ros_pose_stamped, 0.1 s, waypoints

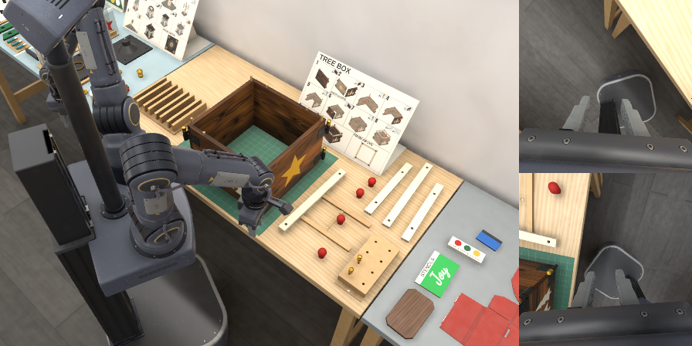R 302 -274 234, 0 0 -100, -75 -67 0, 30. L -71 424 163, 0 0 -100, 92 -38 0, 46. Base. Camera 3 -923 1313, 28 58 -77, 91 -42 1
right_pose: {position: {x: 0.3019, y: -0.2742, z: 0.2339}, orientation: {x: -0.912, y: 0.409, z: 0.001, w: 0.001}}
right_gripper: {position: 0.0297}
left_pose: {position: {x: -0.0706, y: 0.4242, z: 0.1628}, orientation: {x: 0.831, y: 0.557, z: 0.000, w: 0.002}}
left_gripper: {position: 0.0459}
base: {forward: 0.0000, left: 0.0000, turn_left: 0.000}

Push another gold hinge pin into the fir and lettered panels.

right_pose: {position: {x: 0.3023, y: -0.2743, z: 0.2337}, orientation: {x: -0.913, y: 0.409, z: -0.003, w: -0.001}}
base: {forward: 0.0110, left: -0.0225, turn_left: -0.106}
